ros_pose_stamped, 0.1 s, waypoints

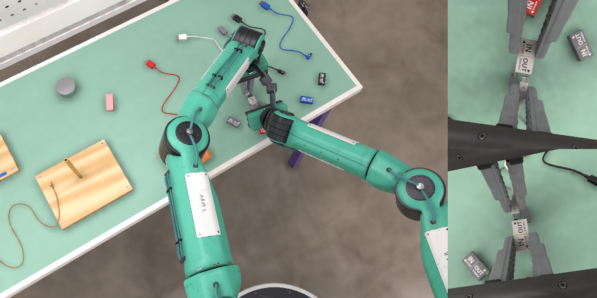R 707 291 893, 56 38 -73, 56 -83 1, 19. L 757 330 895, -13 -9 -99, -57 82 0, 10. Camera 87 295 2162, 34 4 -94, 22 -97 4
right_pose: {position: {x: 0.7070, y: 0.2914, z: 0.8933}, orientation: {x: -0.890, y: -0.275, z: -0.349, w: 0.103}}
right_gripper: {position: 0.0190}
left_pose: {position: {x: 0.7568, y: 0.3304, z: 0.8949}, orientation: {x: 0.296, y: -0.952, z: 0.025, w: 0.078}}
left_gripper: {position: 0.0098}

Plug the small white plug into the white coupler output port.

right_pose: {position: {x: 0.7074, y: 0.2910, z: 0.8940}, orientation: {x: -0.890, y: -0.275, z: -0.349, w: 0.103}}
right_gripper: {position: 0.0000}
left_pose: {position: {x: 0.7544, y: 0.3292, z: 0.8953}, orientation: {x: 0.300, y: -0.951, z: 0.028, w: 0.067}}
left_gripper: {position: 0.0000}
